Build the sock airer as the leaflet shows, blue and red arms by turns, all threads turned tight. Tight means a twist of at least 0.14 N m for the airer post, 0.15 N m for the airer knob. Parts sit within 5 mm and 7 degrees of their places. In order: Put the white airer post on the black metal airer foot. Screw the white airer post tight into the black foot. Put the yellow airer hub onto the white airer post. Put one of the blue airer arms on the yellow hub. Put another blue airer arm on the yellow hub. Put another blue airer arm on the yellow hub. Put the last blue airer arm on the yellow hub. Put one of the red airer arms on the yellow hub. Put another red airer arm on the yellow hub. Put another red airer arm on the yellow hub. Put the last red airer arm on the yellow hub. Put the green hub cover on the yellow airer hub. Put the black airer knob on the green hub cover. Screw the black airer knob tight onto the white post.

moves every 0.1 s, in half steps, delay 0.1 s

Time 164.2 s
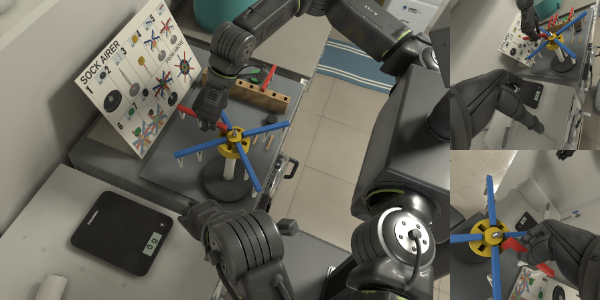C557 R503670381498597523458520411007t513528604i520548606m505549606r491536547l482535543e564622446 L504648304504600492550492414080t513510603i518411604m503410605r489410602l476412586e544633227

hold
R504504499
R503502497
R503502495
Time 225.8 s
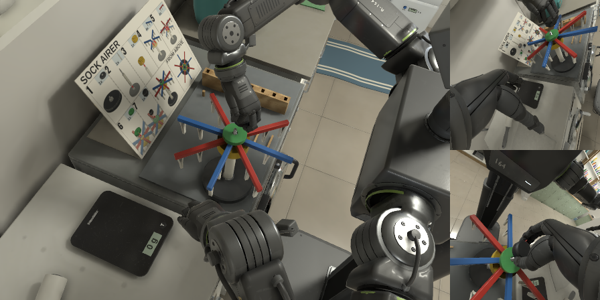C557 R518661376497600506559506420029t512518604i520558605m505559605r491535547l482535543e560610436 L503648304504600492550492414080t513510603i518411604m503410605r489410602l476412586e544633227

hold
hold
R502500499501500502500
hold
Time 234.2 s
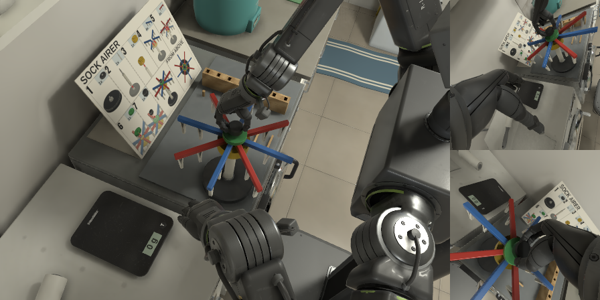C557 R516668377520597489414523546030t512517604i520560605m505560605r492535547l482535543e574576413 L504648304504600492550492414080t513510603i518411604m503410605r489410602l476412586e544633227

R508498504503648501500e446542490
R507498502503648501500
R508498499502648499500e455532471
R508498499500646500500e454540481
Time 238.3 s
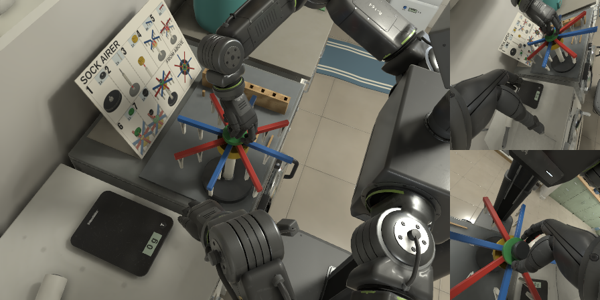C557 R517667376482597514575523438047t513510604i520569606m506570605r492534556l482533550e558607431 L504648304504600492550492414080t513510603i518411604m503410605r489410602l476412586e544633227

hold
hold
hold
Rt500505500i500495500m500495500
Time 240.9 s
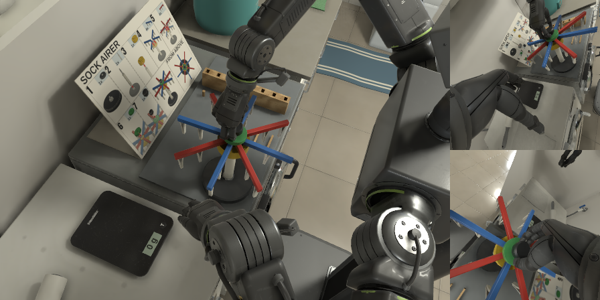C557 R516668376515597518436524427030t512516604i520558605m505558605r492535548l482534544e574584429 L504648304504600492550491414080t513510603i518411604m503410605r489410602l476412586e544633227

R502498506499646503500e515440417
R504498505499646503500e502462430
R504498507501648502500e486488452
R506498506501648502500e469514476
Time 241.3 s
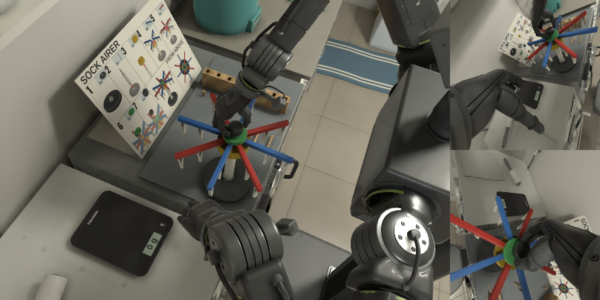C557 R516668376524597501403524497030t511516604i520558605m505559605r492535548l482534543e575577418 L503648304504600492550491414080t513510603i518411604m503410605r489410602l476412586e544633227

R506498506503648501500e452536495
R508498504503648501500e448538490
R509498503503648501500
R509500501503648501500
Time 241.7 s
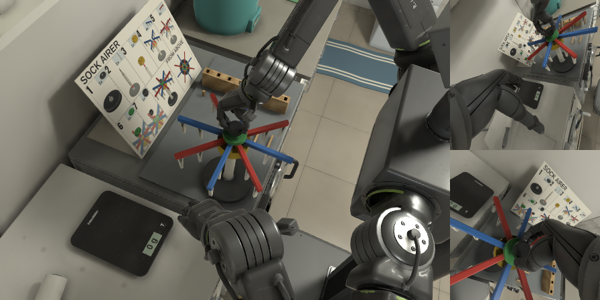C557 R516668377516597483432523570030t512516604i520558605m505559605r492535548l482534543e569581416 L504648304504600492550491414080t513510603i518411604m503410605r489410602l476412586e544633227

R509498501503648501500e460520454
R510498499502648499500e458530469
R510498499500648500500e465524465
R508498498500622500500e479512463
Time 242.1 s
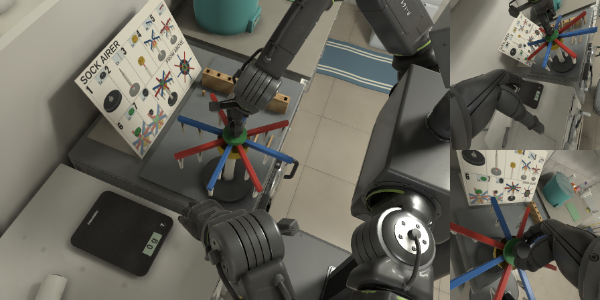C557 R516668377498597478506523597030t512516604i520558606m505559605r492535548l482534543e563585409 L504648304504600492550492414080t513510603i518411604m503410605r489410602l476412586e544633227

R506498498500578500500e490502470
hold
R504498499500512500500
hold
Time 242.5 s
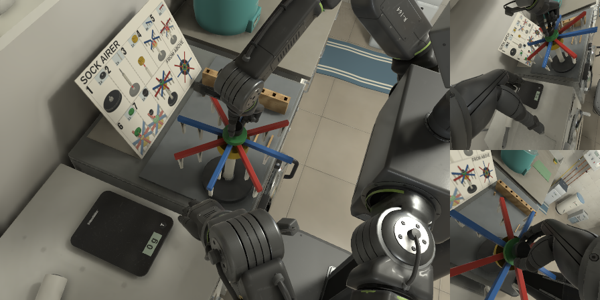C557 R516668377489597480547522586030t512516604i520558606m505559605r492535548l482534543e562585406 L504648304504600492550492414080t513510603i518411604m503410605r489410602l476412586e544633227

hold
R504498499500498500500t502508499i499494499m500495499r500501499
R504498499500496500500t501503500i500498500m500498500r500501500
R504498499500488500500t500499500i500501500m500501500r500499500
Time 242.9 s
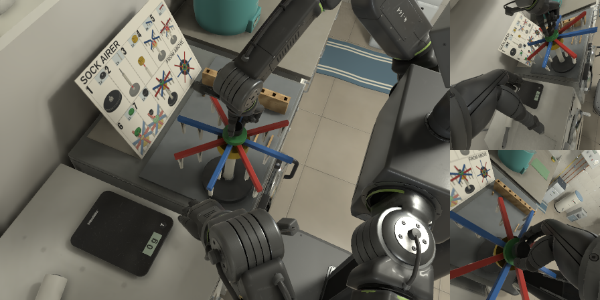C557 R516668377489598481547522586031t512516604i520559606m505559605r492535548l482534543e562585405 L504648304504600492550492414080t513510603i518411604m503410605r489410602l476412586e544633227

R502500499500476500500t500499500i500501500r500499500
R500500500499440498500t500498500i500501500m500502500e501510529
R500500500500402500500t500497500i500502500m500502500e512498530
R499498503500374500500t500494500i500506500m500507500r500500501l500500501e525482525
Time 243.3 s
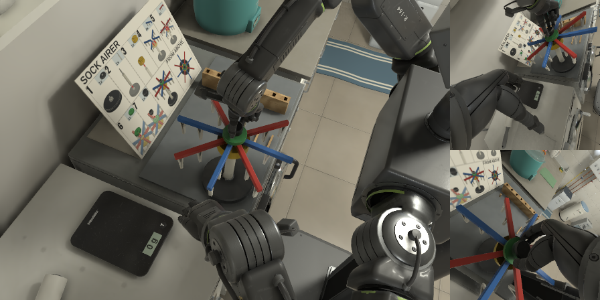C557 R516668377495598478522522595036t512514604i521562606m505562606r492534548l482534543e562585408 L504648304504600492550492414080t513510603i518411604m503410605r489410602l476412586e544633227

R498498501500362500500i499509499m500509499r500500503l500500502
R500498500500358500500t501497500r500499503l500499502
R499498498500356500500i500503499m500502500r500500505l500499505
R499498498500356500500r500500504e518530593
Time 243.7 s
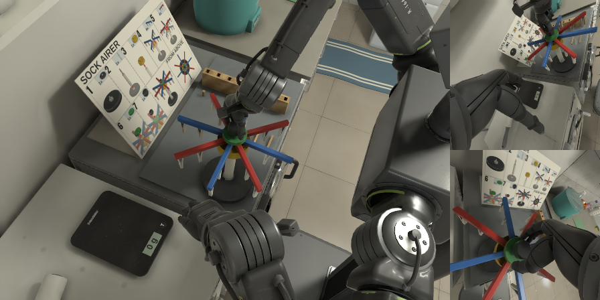C557 R516668376513597481448522582049t512509604i520570605m505570605r492534552l482533547e567583416 L504648304504600493550492414080t513510603i518411604m503410605r489410602l476412586e544633227

R499498498500356500500i500499500
R501498497500358500500t500501500r500500502
R501500497498358501500l501500501
R503500497498358501500
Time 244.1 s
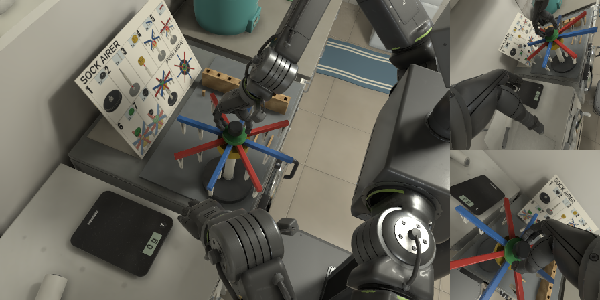C557 R516668376523597497405523519047t513509604i520569605m505569605r492534555l482533550e569590431 L504648304504600492550492414080t513510603i518411604m503410605r489410602l476412586e544633227

R503500497498356501500
R504500499498356501500
R504500499498356501500e493582549
R506500498498358501500
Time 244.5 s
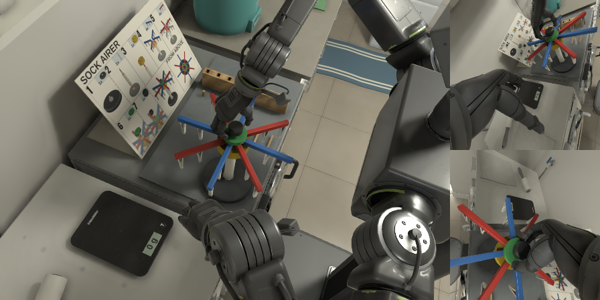C557 R516668376519597514421524444047t513510604i520569605m505569605r492534555l482533550e570603443 L504648304504600492550492414080t513510603i518411604m503410605r489410602l476412586e544633227

R506500498498358501500
R506500500497356499500e467570502
R506500500499356498500
R509500501499354498500e457524466
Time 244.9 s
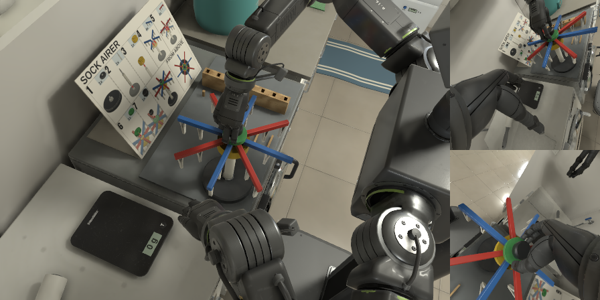C557 R516668376503597523486523404047t513510604i520569605m505569605r492534555l482533550e565614444 L504648304504600492550492414080t513510603i518411604m503410605r489410602l476412586e544633227

R508500499499354498500e460486448
R509498501499354498500e464454434
R507496502500364500500e469438426
R505496503500402500500e479450442
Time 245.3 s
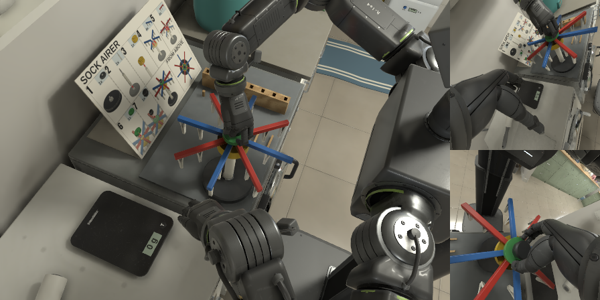C557 R517668376486597518560523424047t513510604i520569605m505569605r492534555l482533550e559610435 L504648304504600492550491414080t513510603i518411604m503410605r489410602l476412586e544633227

R505498503500446500500
hold
R503500503500494500500
hold
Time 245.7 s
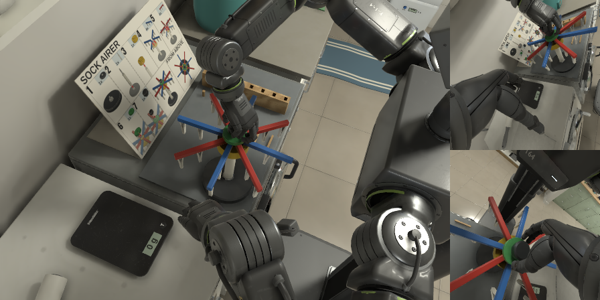C557 R517668376482597514577522440047t513510604i520569605m505569605r492534555l482533550e558607431 L504648304504600492550492414080t513510603i518411604m503410605r489410602l476412586e544633227

hold
hold
Rt500505500i500495500m501495500
hold
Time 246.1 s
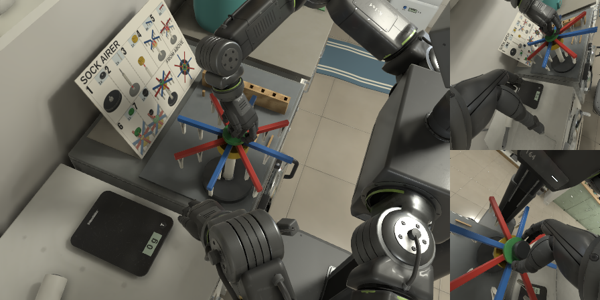C557 R517668376482597514577523440045t513511604i520568605m505568605r492534555l482533550e558607431 L504648304504600492550492414080t513510603i518411604m503410605r489410602l476412586e544633227

Rt500505500i500495500m500495500
Rt500504500i500495500m500495500
Rt500504500i500496500m500495500
Rt500504500i500496500m500495500
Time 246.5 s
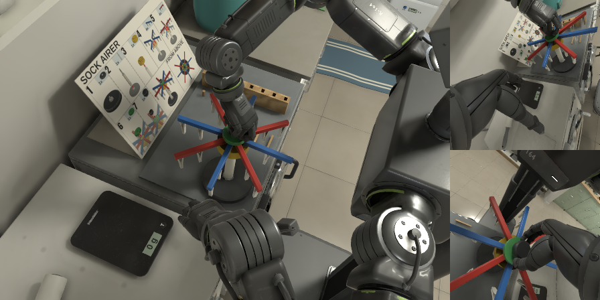C557 R517668376482597514577523440034t513515604i520562605m505561605r492534555l482533550e558607431 L504648304504600492550492414080t513510603i518411604m503410605r489410602l476412586e544633227

Rt500499500i500501500m500497500
Rt500504499i500499500m500498499
Rt500509498i499496499m500497498r500500498l500500498
Rt501511498m500496498
R502498499500524500500t501508499m500496499r500500497l500500498
R501498497500568500500t501508499l500500498e520482517
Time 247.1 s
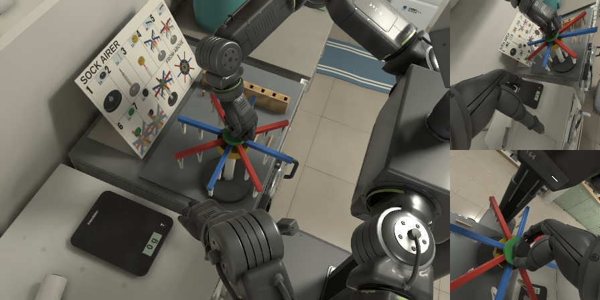C557 R516668376483597514576522438031t513517604i520561605m506560605r492534553l482533548e558607431 L504648304504600492550492414080t513510603i518411604m503410605r489410602l476412586e544633227

R501498497501610502500m500495499r500500498
R499498498501636502500t500509499i500496500r500500498l501500498e546452525
R500498500499644503500t500510499r500500498
R498498501498646501500t501512498i500495500m499495499r500500498l500500498e551444513
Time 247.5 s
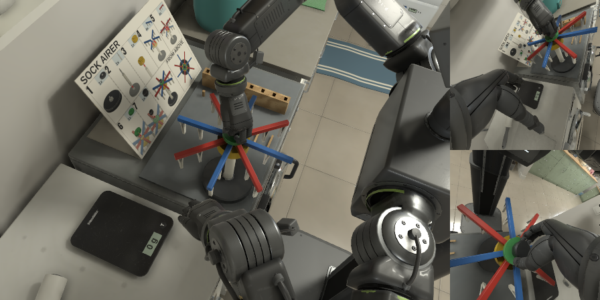C557 R516668376495597524521524405031t512516605i520561605m506560605r492534551l483533546e564600435 L504648304504600492550492414080t513510603i518411604m503410605r489410602l476412586e544633227

R498498501498646501500i499495499r500500498
R499498503496646501500l500500498e546420472
R499498503499646503500r500501498l500501499e543408444
R499498504499646503500e537410427
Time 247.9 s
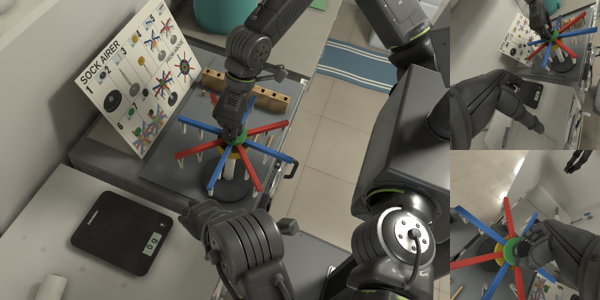C557 R516668376514597519444524420031t512517605i520560605m505560605r492534548l482533544e572588432 L504648304504600492550491414080t513510603i518411604m503410605r489410602l476412586e544633227

R501498504501646502500e527422415
R502498506501648502500e515440417
R502498506501648502500m500494498r499501499l500501499e502462430
R504498505501648504500e486486452
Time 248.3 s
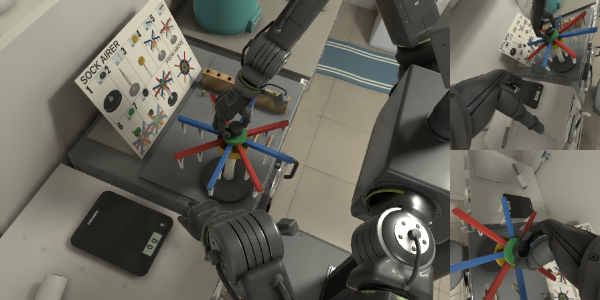C557 R516668376524597503404524487031t512517604i520561605m505561605r492535547l482534543e576577420 L504648304504600492550491414080t513510603i518411604m503410605r489410602l476412586e544633227

R504498505501646504500e469512476
R504498505503646503500e454534496
R506498504503648501500e448540490
R508498504503648501500
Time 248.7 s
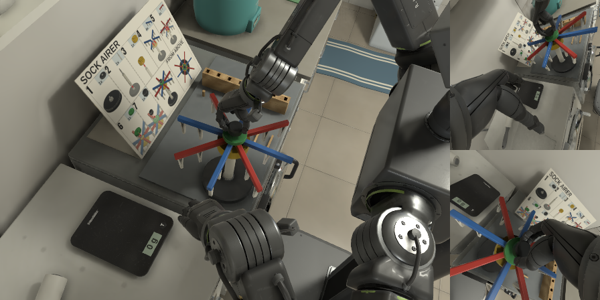C557 R516668377517597485425523562031t512518604i520561605m505561605r491535547l482535543e570580417 L504648304504600492550491414080t513510603i518411604m503410605r489410602l476412586e544633227

R508500504502648499500
R509498501502646499500e460520454
R509498501502646499500e458530469
R509498501500646500500e466524467
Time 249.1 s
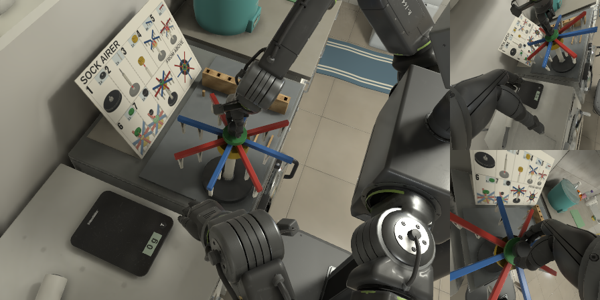C557 R516668377500597477496523597031t513518604i520561605m505561605r491535547l482535543e564584410 L504648304504600492550492414080t513510603i518411604m503410605r489410602l476412586e544633227

R508498499500622500500e478512465
R506498498500578500500e488504470
hold
hold
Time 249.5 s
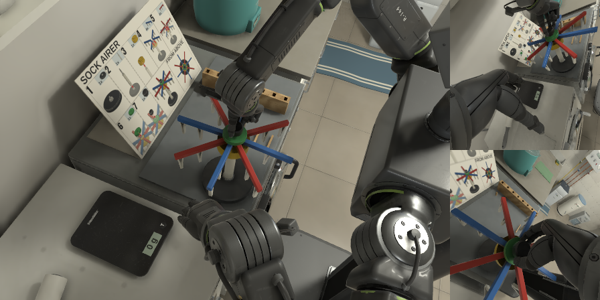C557 R516668377489597480546523586031t513518604i520561605m505560605r491535547l482535543e562585406 L504648304504600492550492414080t513510603i518411604m503410605r489410602l476412586e544633227

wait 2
R504498501500500500500
hold
Rt500505499i500497499m500497499
R504498501500498500500t499500500i500500501m500500501
R504498501499492498500t500499500i500501500m500501500
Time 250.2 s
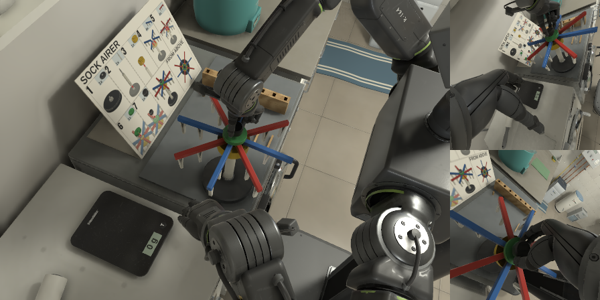C557 R516668377489597481547522585031t513517604i520561605m505561605r491535547l482535543e562585406 L504648304504600492550492414080t513510603i518411604m503410605r489410602l476412586e544633227

R503498501499486498500t500499500i500502500m500502500
R503500501500460500500t500498500e498508520
R501500502500422500500t500497500i500503500m500503500
R499500503500386500500t500494500i500506500m500506500r500500502l500499503e520484521
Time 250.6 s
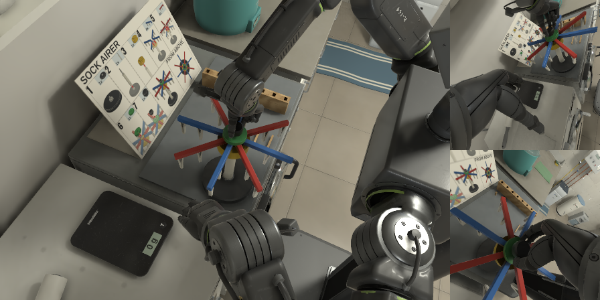C557 R516668377492598479536522591036t513515605i520564605m505563605r491535547l482535543e562585408 L504648304504600492550492414080t513510603i518411604m503410605r489410602l476412586e544633227

R498498501500366500500r500499503e530474520
R500498500500358500500r500499506l501498505
R499498498500356500500
R499498498500356500500r500500502l500500502
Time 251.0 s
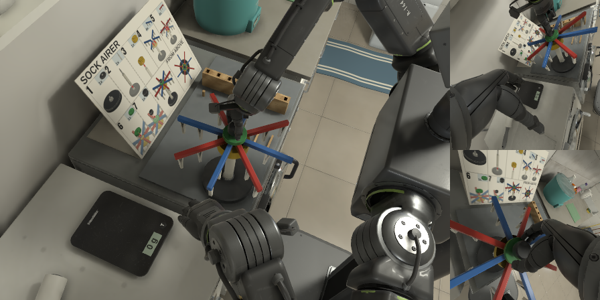C557 R516668376509597479466523591046t513510605i520569605m505569605r491534552l482533547e566583414 L504648304504600492550492414080t513510603i518411604m503410605r489410602l476412586e544633227

R499498498500356500500r500500502l500500501e515546604
R499498498498358501500l500500501
R501498497499358503500r500500502
R501500497499358503500l500500501
